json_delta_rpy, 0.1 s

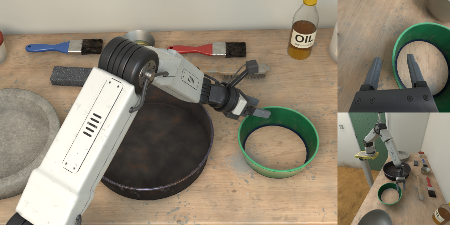R 553 -412 61, 18 -80 -57, -89 -39 26, 46. Camera -230 -248 1044, 62 4 -79, 2 -100 -4

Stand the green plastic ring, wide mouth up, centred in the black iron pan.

{"arm": {"position": {"x": 0.0, "y": -1.0, "z": -2.7}}}
